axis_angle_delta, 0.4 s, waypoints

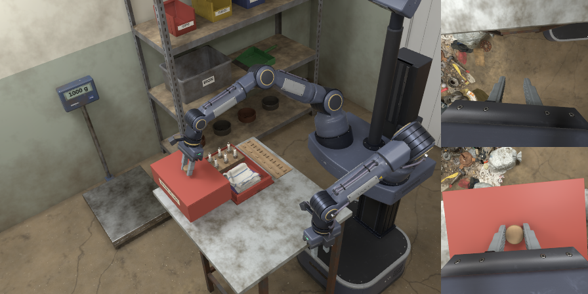R 711 -312 163, 34 0 -94, 1 -100 0, 33. L 555 265 122, 0 0 -100, -99 16 0, 35. Base. Camera 1198 813 1301, -38 -66 -65, -82 57 -9

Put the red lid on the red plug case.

right position: -3.2 0.2 6.5; rotation: 0.08 -0.99 -0.14 0.3; gripper: 2.3
left position: 0.0 0.0 0.0; rotation: -0.97 -0.19 0.12 0.1
base: 0.0 0.0 0.0
